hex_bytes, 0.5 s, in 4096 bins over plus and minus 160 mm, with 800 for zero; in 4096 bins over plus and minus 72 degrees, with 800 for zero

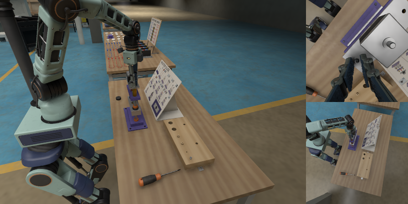R -101 411 854, 0 100 0, 32 0 95, 17. Base. Camera 699, 0 53 85, 100 0 0

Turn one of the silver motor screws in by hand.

8027FF80A7FC7FF559FF4800800800
